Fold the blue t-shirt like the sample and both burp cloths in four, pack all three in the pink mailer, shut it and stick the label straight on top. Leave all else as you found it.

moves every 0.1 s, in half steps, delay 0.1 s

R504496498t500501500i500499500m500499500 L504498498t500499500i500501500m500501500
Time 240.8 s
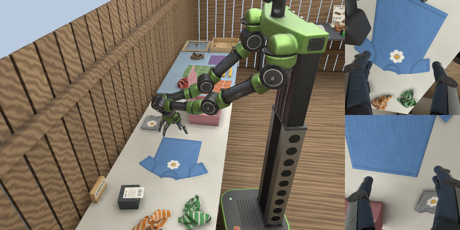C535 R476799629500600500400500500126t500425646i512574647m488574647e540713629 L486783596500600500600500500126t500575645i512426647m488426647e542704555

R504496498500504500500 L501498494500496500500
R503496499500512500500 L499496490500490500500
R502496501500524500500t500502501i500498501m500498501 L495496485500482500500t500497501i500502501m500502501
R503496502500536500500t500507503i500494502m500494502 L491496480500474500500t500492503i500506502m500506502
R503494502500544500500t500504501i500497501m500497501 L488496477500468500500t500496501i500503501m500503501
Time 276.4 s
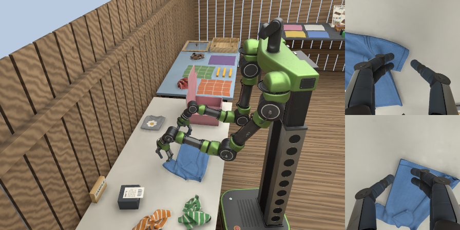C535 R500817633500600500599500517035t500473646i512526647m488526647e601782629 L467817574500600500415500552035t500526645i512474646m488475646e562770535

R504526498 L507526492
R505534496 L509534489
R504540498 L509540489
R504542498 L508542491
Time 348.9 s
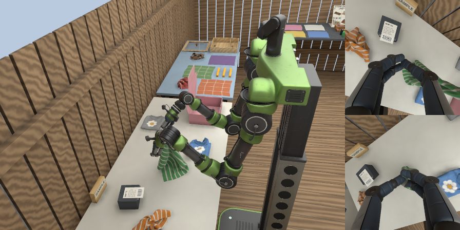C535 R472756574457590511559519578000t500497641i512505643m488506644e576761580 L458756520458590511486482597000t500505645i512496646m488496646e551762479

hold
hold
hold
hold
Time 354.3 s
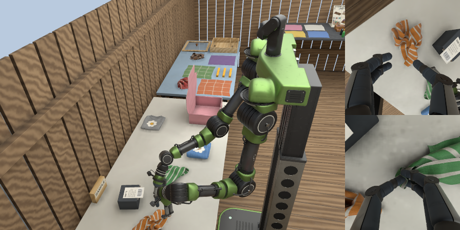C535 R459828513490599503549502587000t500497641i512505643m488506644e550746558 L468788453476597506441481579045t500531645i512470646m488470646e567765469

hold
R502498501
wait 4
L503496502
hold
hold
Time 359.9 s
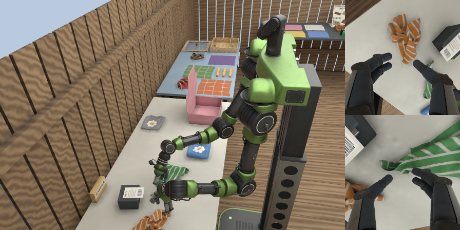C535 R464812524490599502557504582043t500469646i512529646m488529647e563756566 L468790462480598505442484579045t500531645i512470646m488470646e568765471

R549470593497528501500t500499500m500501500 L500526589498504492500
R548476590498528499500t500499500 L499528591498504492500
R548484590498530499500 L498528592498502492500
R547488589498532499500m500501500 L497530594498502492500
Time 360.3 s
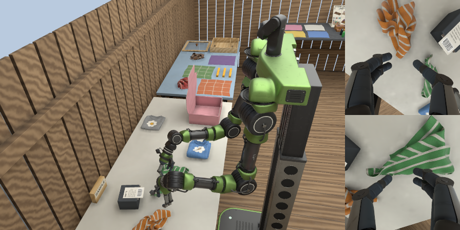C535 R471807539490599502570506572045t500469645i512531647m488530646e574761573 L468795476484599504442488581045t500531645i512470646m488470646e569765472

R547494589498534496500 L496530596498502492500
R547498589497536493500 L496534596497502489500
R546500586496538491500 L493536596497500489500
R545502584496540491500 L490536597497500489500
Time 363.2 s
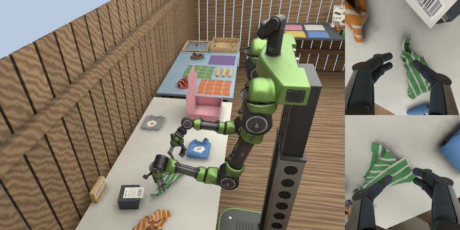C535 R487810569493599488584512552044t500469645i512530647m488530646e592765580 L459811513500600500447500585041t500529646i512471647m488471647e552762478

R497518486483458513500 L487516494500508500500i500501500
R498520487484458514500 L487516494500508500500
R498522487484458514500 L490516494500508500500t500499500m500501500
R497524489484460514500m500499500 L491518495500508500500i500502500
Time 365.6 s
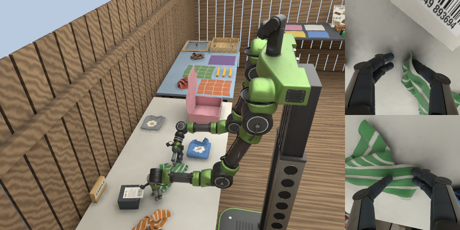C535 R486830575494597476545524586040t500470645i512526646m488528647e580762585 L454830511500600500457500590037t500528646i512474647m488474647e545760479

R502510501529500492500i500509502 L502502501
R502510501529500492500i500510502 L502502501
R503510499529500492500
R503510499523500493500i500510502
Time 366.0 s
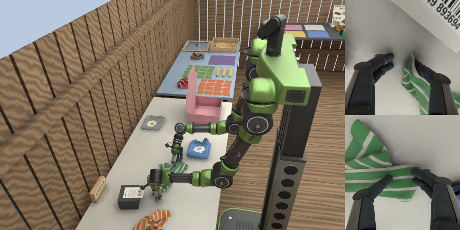C535 R486831576498600492546508588041t500470645i512528646m488529646e579762583 L454831511500600500457500590037t500528646i512474647m488474647e545760479

R503510499518500494500
Rm500502501
hold
Ri500505501m500499500
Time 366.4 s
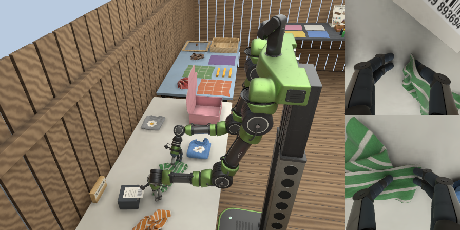C535 R486831576500600501546499589043t500471645i512532647m488530647e579762582 L454831511500600500457500590037t500527646i512474647m488474647e545760479

Rt500501500i500498499m500497499
Rt500505499i500494498m500495498
Rt500508499i500491498m500494499
Rt500507499 Lt500500499
Rm500497500
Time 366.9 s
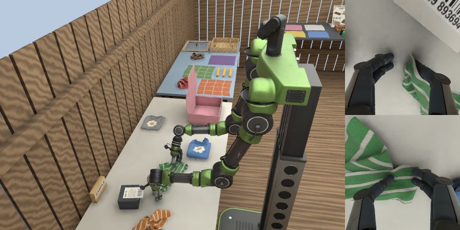C535 R485831576500600501546499589032t500476644i512525646m488525646e579762582 L454831511500600500457500590036t500527646i512474647m488474647e545760479

Rt500502500m500498500
Rt500500501
Ri500500501m500500501 Lt500500501i500502500m500502500
Rt500499502i500501501m500501501 Lt500498500m500503499
R505506499t500498502i500500501 L501500503t500491498i500507498m500507498
R504506498t500500501i500499500m500499500 L500500504t500484495i500513497m500512497
R502508497t500504499i500495499m500495499 L499498506t500480492i500517494m500516495
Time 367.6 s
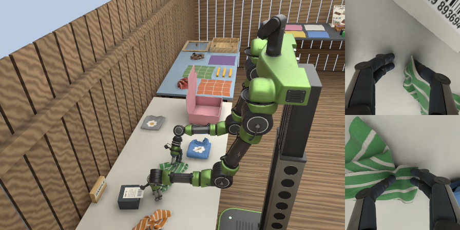C535 R485831576500600501546499589030t500477645i512524646m488524646e579762582 L454831511500600500457500590027t500522644i512478646m488478645e545760479

R503508495t500508498i500492498m500491498 Lt500486495i500513497m500513497
R503506495t500511497i500490498m500490498 L498498503t500508505i500495503m500495503
R503504495t500516494i500487496m500486496 L500498504t500512507
R502504497t500514495i500488496m500488496 L500498504t500509505i500493503m500493503
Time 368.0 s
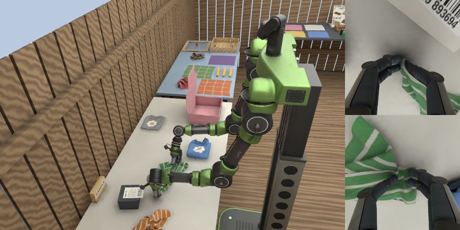C535 R485832575500600502546498589012t500486642i512516645m488515645e578762582 L453831512500600500457500590009t500513642i512487645m488487645e544760479

R500502496t500509498i500492498m500492498 L500498504t500501501i500500501m500500501
R500498496t500502501i500496500m500497500 L500498504t500500501i500500501m500500501
R500498496t500501501 Lt500497499i500502499m500502499
R499500495 L501500503t500500501i500501500m500501500
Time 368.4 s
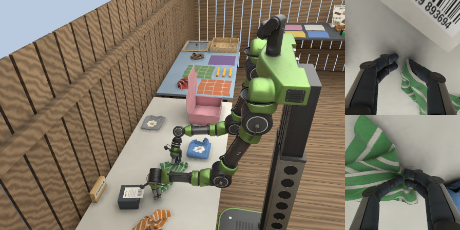C535 R485832574501600502546498589001t500493641i512511644m488510644e578762582 L453831513500600500457500590018t500518645i512483647m488483647e544759479

Rt500503500i500495499m500495499 L500500504t500498499i500502499m500502499
R499500495t500504499i500494499 L500498504t500491497i500507498m500507498
Rt500511495i500489496m500489496 L500498504t500496500i500504500m500504500
R499502495t500513494i500487495m500487495 L500498504t500501501i500499501m500499501
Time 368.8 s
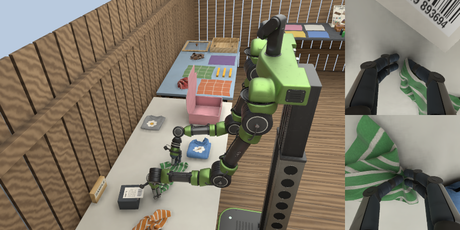C535 R485832573501600502546498589000t500493641i512511645m488509645e578762582 L453831513500600500457500590008t500512644i512487645m488487645e543759480

R499502495t500515493i500485494m500486494 Lt500496499i500503500m500503500
R499502495t500515492m500486493 L500498504t500497501i500503501m500503501
R499502495i500484493m500485493 L500498504
R500502493t500515492 L500498504t500498502i500504501m500504501
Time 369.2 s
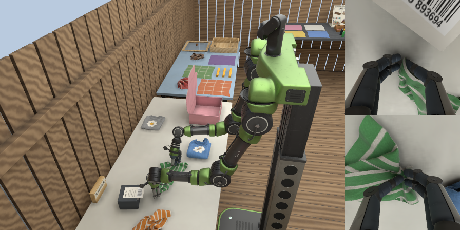C535 R484832573501600502546498589000t500493641i512511645m488509645e577762581 L452831514500600500457500590003t500510645i512490646m488489646e543759480

Lt500496500i500505500m500505500
Lt500495500i500506500m500506500
Lt500494500i500506500m500506500
Lt500494499i500507499m500506499
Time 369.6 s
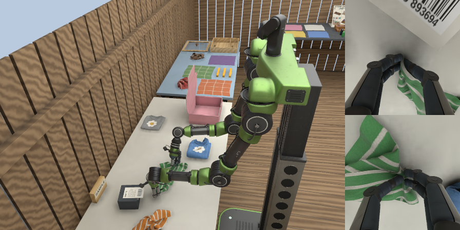C535 R484832572501600502546498589000t500493641i512511645m488509645e577762581 L452831515500600500457500590000t500507646i512493648m488493648e543759480

Lt500491496i500508497m500508497
Lt500481490i500516492m500516492
R502498501 L502498501t500473483i500523487m500522487
R499490502501500503500 L503488502501500503500m500523487
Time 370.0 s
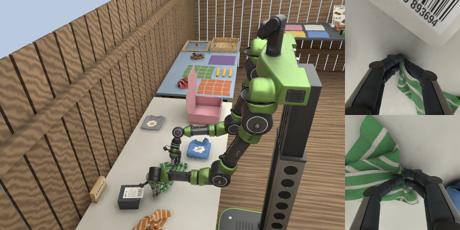C535 R484832572501600502546498589000t500493641i512511645m488508645e577762581 L452831514500600500457500590000t500505646i512495648m488495648e543759480

R496476502 L505476503500502504500m500522488
R494458506500502507500 L510460503500502507500
R493444508500502507500 L513448506502504508500
R491438511499502509500 L514442508502504508500
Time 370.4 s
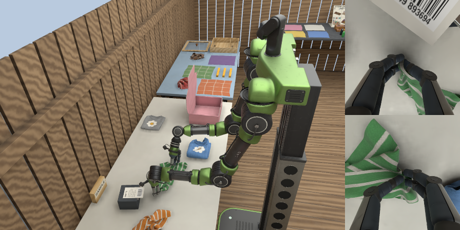C535 R483828573498600502546499589000t500494641i512510645m488508645e578762581 L453827515498600500458499591000t500504645i512496647m488496647e546760479

R488438512499502509500 L512440512502504508500
R489438514499502509500 L509440512502504508500
R488438516501502510500 L506440513502502508500
R489438519501502510500 L508442514502502508500
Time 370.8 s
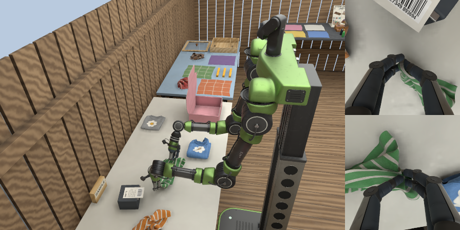C535 R481817575493600502547501588000t500494641i512510645m488508645e579762582 L454817517493600502460495591000t500504645i512496647m488496647e550761479

R489440519501502510500 L506440518502502508500
R489440522502502508500 L505440519502504508500
R490440524502504508500 L504440521502504508500
R491440527502504508500 L503442523502504508500
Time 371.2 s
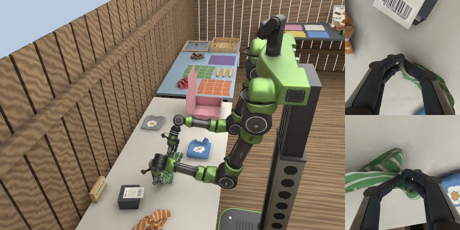C535 R478808578488599503548503588000t500494641i512510645m488508645e579762582 L455807520488599503462493592000t500504645i512496647m488496647e551762479

R492442528502504508500 L502442524502502508500
R491442530502502508500 L499442525502502508500
R491442530502502508500 L499442525502502508500
R489442530502502508500 L499442525502504508500
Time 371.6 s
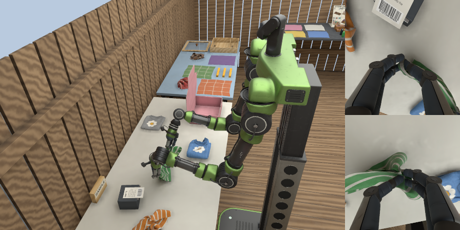C535 R476798583483599504550505587000t500494641i512510645m488508645e578762584 L454798524483599504463490592000t500504645i512496647m488496647e551762480

R488442528502504508500 L497442524502504508500
R488442528502504508500 L495440523502504508500
R486442527502504508500 L495442523502502508500
R484442526502502508500 L495442520502502508500
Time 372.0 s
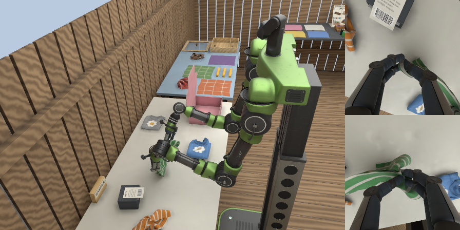C535 R474788588479598505551506586000t500494641i512510645m488508645e576761585 L453788528479598506466487593000t500504645i512496647m488496647e549761482

R484444523502502508500 L495444520502504508500
R482442522502502508500 L493442519502504508500
R482444522502502508500 L490442520501504510500
R481444524502502508500 L489444519501504510500
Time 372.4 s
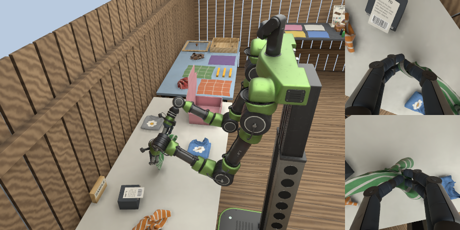C535 R471779592474596507552508585000t500494641i512510645m488508645e572760586 L452779531474596507468485594000t500504645i512496647m488496647e547760483

R479442523502502508500 L488444521501504510500
R479444523502502508500 L486444519500504507500
R478444521502502508500 L483444520500504507500
R477444523502504508500 L481444519500504507500
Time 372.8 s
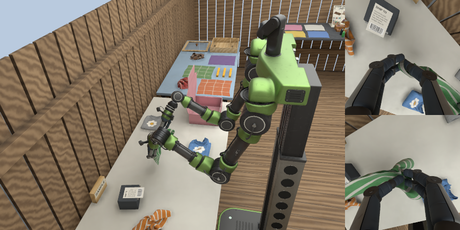C535 R467770595470595508552510585000t500494641i512510645m488508645e567758588 L449770535470595508471483594000t500504645i512496647m488496647e543758486

R475444522501504510500 L481444519502504508500
R473444521501502510500 L480444518502504508500
R474444519502502508500 L480444518501504510500
R471444520502502508500 L477444519501504510500
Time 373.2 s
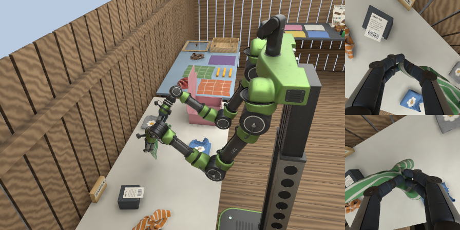C535 R462761599465593509553512584000t500494641i512510645m488508645e562755591 L445761538466593509474481595000t500504645i512496647m488496647e538756488

R472448518502502508500 L478448517499504509500
R476456516500502507500 L482456515500504507500
R484466511 L487466511
R491480506
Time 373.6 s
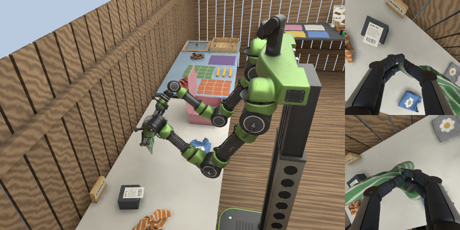C535 R458754602462592510554513583000t500494641i512510645m488508645e558753592 L442754541462592510477480595000t500503645i512496647m488496647e534754490

R497488501501500503500
hold
hold
R503498499
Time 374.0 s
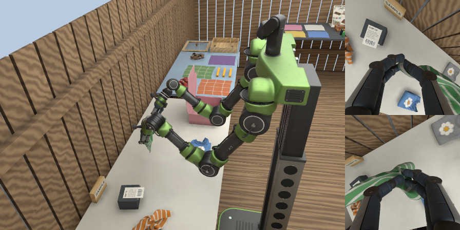C535 R456751603461591510554514583000t500494641i512510645m488508645e556752593 L441751542461592510477480595000t500503645i512496647m488496647e532753491

hold
hold
hold
hold
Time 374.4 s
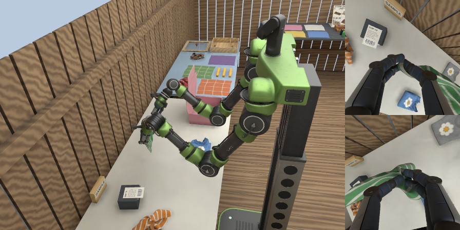C535 R456751603460591510554514583000t500494641i512510645m488508645e556752593 L441751542461592510477480595000t500503645i512496647m488496647e532753491

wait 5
R504506498 L503494502
R505514499 L506490506
R508526498 L510486511
R508532498501500503500 L514482516
R511536497 L517480518
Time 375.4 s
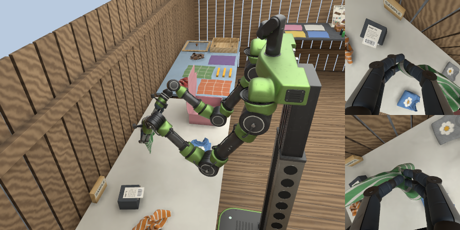C535 R457754603460591510553514583000t500494641i512510645m488508645e559754592 L441750543461592510477480595000t500503645i512496647m488496647e532752492

R514538497 L518480520
R514538497501500503500 L520480521
R515538498501500503500 L520482521
R515534498502500504500 L523482521
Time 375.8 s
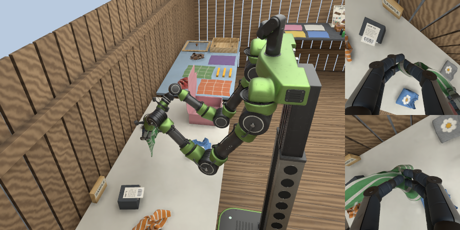C535 R459761603459591510553515583000t500494641i512510645m488508645e564756591 L444747546461591510477480595000t500503645i512496647m488496647e532752494

R517534499502500504500 L524482522
R518534501501500505500t500510496i500489496m500490496 L527482526502500501500
R518534504501500505500t500497502i500500499m500501500 L528480527
R521532508501500505500t500488504i500507501m500509502 L531480530501500503500
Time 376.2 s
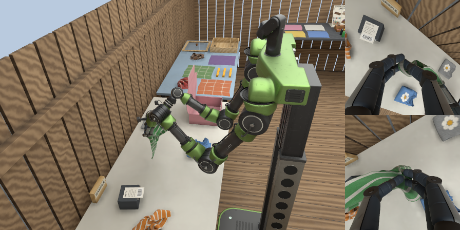C535 R461767603457589511553515583000t500494641i512510645m488508645e569759590 L448744550461591510477480595000t500503645i512496647m488496647e533752496

R524532510501500505500t500487504i500507501 L532480531
R527530514501500505500t500485503i500512502m500513502 L533482530
R528528515501500505500t500494501i500505501m500506501 L531484526
R528524515503500507500t500492500i500509500m500509500 L527486521502500501500
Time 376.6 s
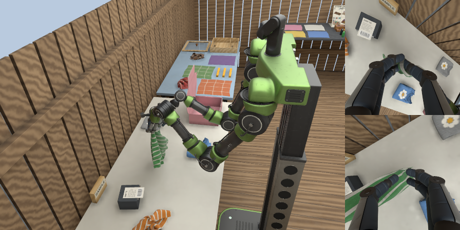C535 R464772605454588512552516584023t500479646i512519646m488519647e576761589 L452741556460591510478479595000t500503645i512496647m488496647e534751499

R529520513503500507500t500497500i500504500m500504500 L520490517
R529516513501500505500t500494500i500506500m500506500 L516492512
R529512513501500505500 L514494508
R532510513501500505500t500495500i500505500m500505500 L512494507499500502500
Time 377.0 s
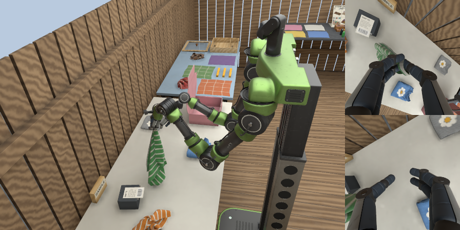C535 R469775608451586513552517584034t500474646i512525646m488525647e582763588 L456740559459591511478479595000t500503645i512496647m488496647e535751500

R534510514503500507500 L510496506
R534512514501500505500t500497500i500504500m500504500 L509496505
R534510514500500507500t500497500i500504500m500504500 L510496503502500501500
R536510515501500505500t500497500 L510496503
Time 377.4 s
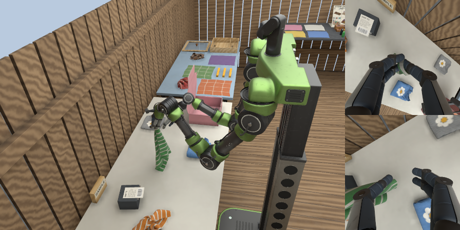C535 R474777610448584513551518584043t500469646i512530647m488530647e588764586 L457739560459591510478479595000t500503645i512496647m488496647e535751501

R538508514503500507500t500496500i500503500m500503500 L508496502
R540506515503500507500i500503500m500503500 L508498502
R540506515503500507500t500496500i500504500m500504500 L506498501499500502500
R541506513501500505500i500503500 L506498501
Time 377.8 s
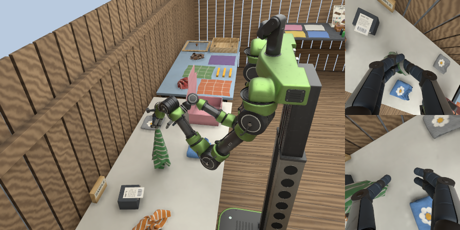C535 R480779613445582514550519584051t500465646i512533646m488533647e594765584 L458739561459590511478478595000t500503645i512496647m488496647e536752501

R543504514501502505500t500497500i500503500m500503500 L506496501
R545502515501500505500
R545502515501500505500t500498500i500503500m500503500 L504498500502500501500
R538500514501500505500i500502500m500502500
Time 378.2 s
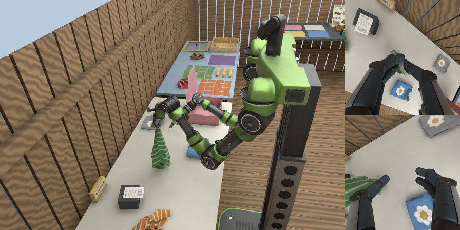C535 R486780615443581515550520584056t500463646i512536646m488536647e599765582 L459739561458590510478479595000t500503645i512496647m488496647e536752502

R530500509
R518498504t500499500
R511500502502500501500
hold
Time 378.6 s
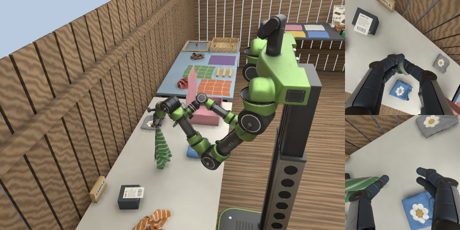C535 R491780618441579515550521584059t500461646i512538646m488538647e603765580 L459739562458590511478478595000t500503645i512496647m488496647e537752502

hold
hold
hold
hold
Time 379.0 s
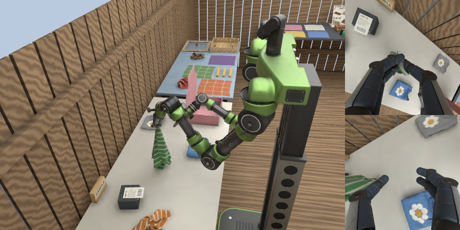C535 R491780618440579515549521584060t500461646i512538646m488538647e603765579 L459739562458590511478478595000t500503645i512496647m488496647e537752501

R502498497 L502498497
L503498495
R500498496
hold
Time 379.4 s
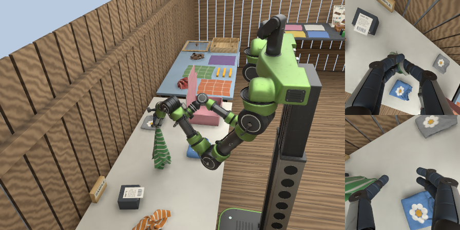C535 R491780618441579515550521584060t500461646i512538646m488538647e603765579 L459739561458590511478478595000t500503645i512496647m488496647e537752501

R502498497
hold
hold
hold
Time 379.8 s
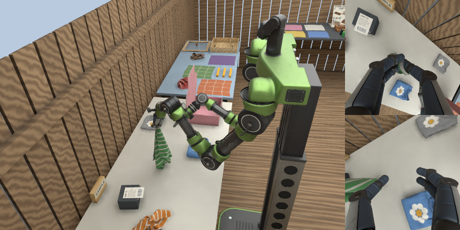C535 R491780617441579515550521584060t500461646i512538646m488538647e603765579 L459739561458590511478478595000t500503645i512496647m488496647e537752501

hold
hold
hold
hold
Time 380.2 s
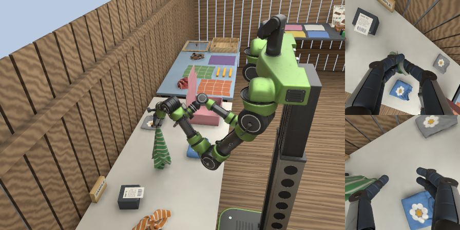C535 R491780617441579515550521584060t500461646i512538646m488538647e603765579 L459739561458590511478478595000t500503645i512496647m488496647e537752501

hold
hold
hold
hold
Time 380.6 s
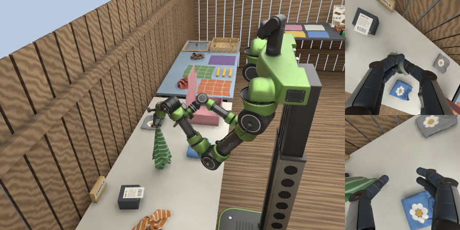C535 R491780617441579515550521584060t500461646i512538646m488538647e603765579 L459739561458590511478478595000t500503645i512496647m488496647e537752501

hold
hold
hold
hold
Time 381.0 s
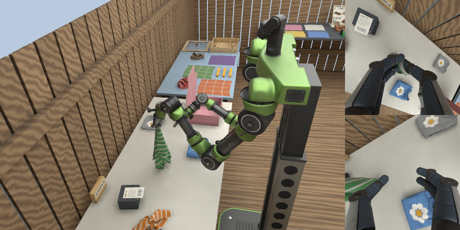C535 R491780617441579515550521584060t500461646i512538646m488538647e603765579 L459739561458590511478478595000t500503645i512496647m488496647e537752501

hold
hold
hold
hold
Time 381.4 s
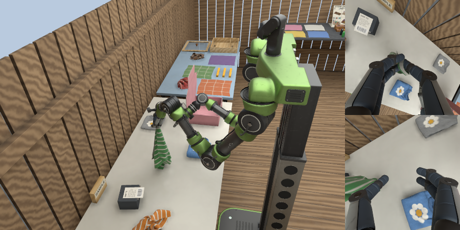C535 R491780617441579515550521584060t500461646i512538646m488538647e603765579 L459739561458590511478478595000t500503645i512496647m488496647e537752501

hold
hold
hold
hold
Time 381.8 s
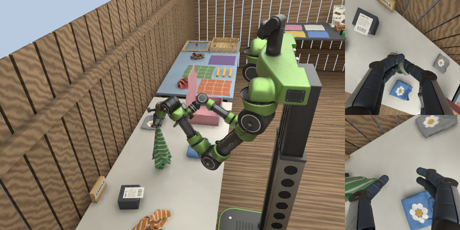C535 R491780617441579515550521584060t500461646i512538646m488538647e603765579 L459739561458590511478478595000t500503645i512496647m488496647e537752501

hold
hold
hold
L504492498501506503500
L505486499501512505500
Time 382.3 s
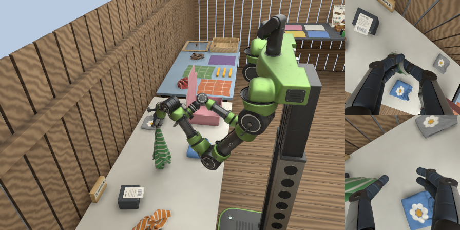C535 R491780617441579515550521584060t500461646i512538646m488538647e603765579 L459739561458590511478478595000t500503645i512496647m488496647e537752501

L511478497501522510500
L515472498502528513500
L515468498502532515500
L517468499504534516500
